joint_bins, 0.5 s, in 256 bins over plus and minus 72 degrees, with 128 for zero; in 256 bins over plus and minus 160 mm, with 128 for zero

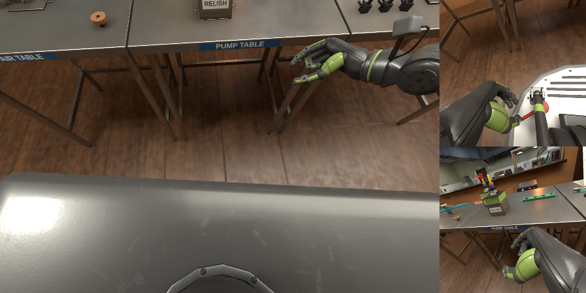R joints 87 81 -99 126 86 -22 59, 420 -170 910, -4 77 -64, 100 4 -1, 24, tips 16 20 125, 15 74 125, 6 43 74, -10 40 66, -21 39 59. L joints -34 9 -8 63 3 -5 44, 78 222 335, -13 -37 -92, -84 -44 30, 21, tips 15 -29 124, 24 -65 126, 6 -65 125, -10 -40 66, -21 -39 60. Torso joints 322. Base. Head 3 69. Camera 75 2 1264, 36 2 -93, 5 -100 0

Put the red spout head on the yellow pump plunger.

128 128 128 128 128 128 128 62 128 128 128 128 128 128 128 128 128 128 128 128 128 128 128 130 127 128 123 128 131 128 57 128 128 128 128 128 128 128 128 128 128 128 128 128 128 128 128 128 128 128 128 128
